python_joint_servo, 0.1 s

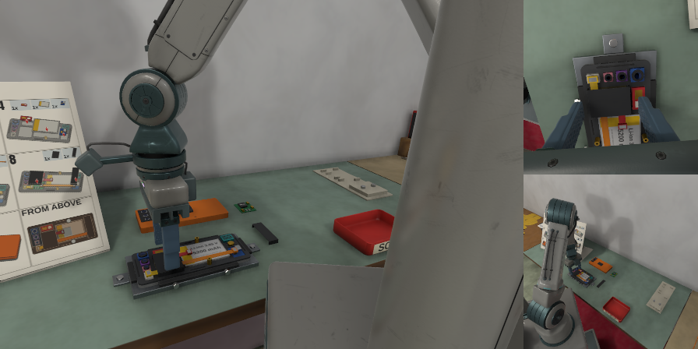R joints -40 31 31 124 -29 33 -26, 225 374 46, 0 -1 -100, 88 48 0, 62. Torso joints 482. Base. Camera -196 232 325, 94 1 -34, 3 -100 5
arm.servo_j([-0.703, 0.538, 0.540, 2.158, -0.511, 0.581, -0.456])
arm.gripper.move(0.062)
torso.move(0.482)
base.move(0.000, 0.000, 0.000)

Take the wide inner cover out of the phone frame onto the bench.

arm.servo_j([-0.710, 0.548, 0.531, 2.159, -0.520, 0.568, -0.449])
